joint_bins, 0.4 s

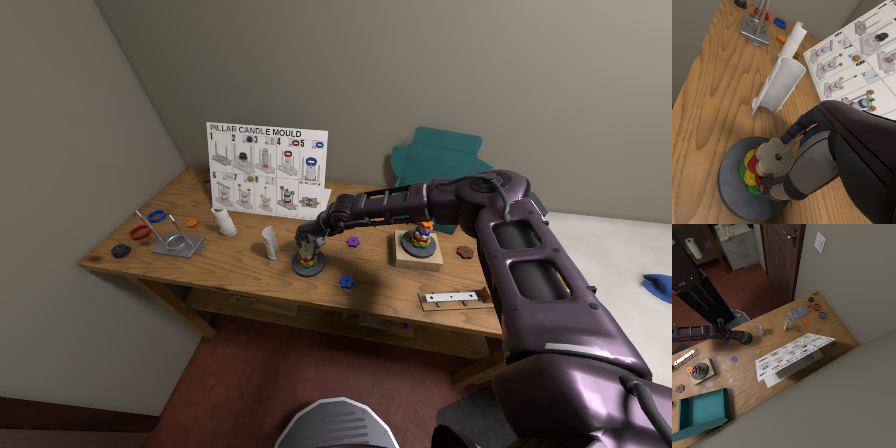R joints 90 24 -116 89 -97 26 -151, 523 38 66, -14 13 -98, 70 72 0, 29, tips 12 11 105, 13 67 106, 5 37 56, -9 35 49, -18 34 45. Torso joints 693. Base. Camera 132 -9 575, 69 -6 -72, -9 -100 0

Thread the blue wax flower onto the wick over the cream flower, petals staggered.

151 138 139 146 146 148 126 89 128 128 128 128 128 128 128 127 131 128 128 131 128 127 130 128 128 128 128
